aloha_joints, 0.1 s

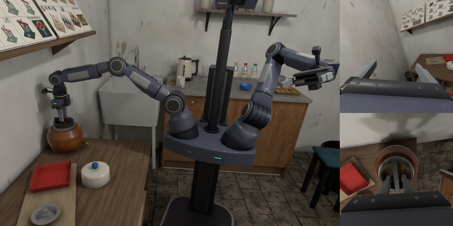R joints 82 43 20 42 -21 78 -170, 206 -786 187, 0 0 -100, -98 -21 0, 30. L joints 9 -37 -19 118 57 61 67, 320 281 567, 83 -55 -7, -53 -74 -41, 110. Torso joints 574. Base. Camera 1146 65 756, -88 -24 -41, -28 96 6
[0.159, -0.653, -0.335, 2.055, 0.986, 1.061, 1.161, 1.00, 1.431, 0.754, 0.354, 0.735, -0.372, 1.355, -2.968, 0.27, 0.574, 0.000, 0.000, 0.000]

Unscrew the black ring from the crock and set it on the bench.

[0.159, -0.653, -0.335, 2.055, 0.986, 1.060, 1.162, 1.00, 1.419, 0.736, 0.329, 0.722, -0.348, 1.382, -2.813, 0.27, 0.575, 0.000, 0.000, 0.000]
